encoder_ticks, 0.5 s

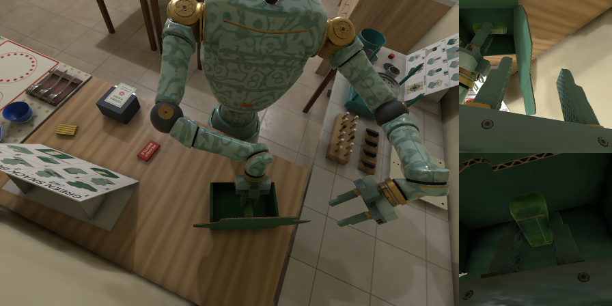R joints 83 11 -95 87 70 -90 109, 567 4 829, 50 2 -87, -4 100 0, 31. L joints 76 43 -46 77 126 -94 -40, 625 216 1019, 24 -66 -71, 96 3 29, 50. Torso joints 278. Base. Camera 746 -153 1587, -45 10 -89, -1 99 12
2992,2172,962,3043,2842,1026,3292,31,2912,2533,1521,2926,3476,975,1587,50,278,0,0,2048

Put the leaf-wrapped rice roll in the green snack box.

2946,2178,933,2984,2766,1119,3248,30,2911,2532,1521,2925,3475,975,1586,50,279,0,0,2048
